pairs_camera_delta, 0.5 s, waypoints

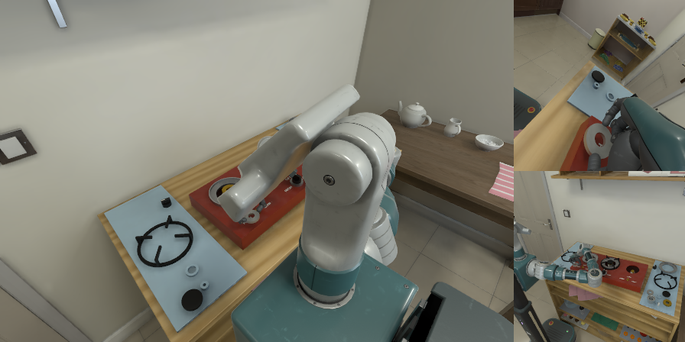R -16 143 798, 7 82 57, -72 44 -54, 28, tips 16 18 107, 16 77 108, 6 45 63, -10 42 56, -22 42 51. Base. Camera 1558, -4 -79 -61

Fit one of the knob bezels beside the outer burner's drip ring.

position x=+25 y=-27 z=+47 rotation rx=+0.1 ry=+3.1 rz=+1.3 grip=-15 thumb thumb_x=+0 thumb_y=+5 thumb_z=-1 index index_x=+1 index_y=-6 index_z=-1 middle middle_x=+0 middle_y=+0 middle_z=+0 ring ring_x=+0 ring_y=+0 ring_z=+0 little little_x=+0 little_y=+0 little_z=+1 | base forward=+0 left=+0 turn_left=+0.0
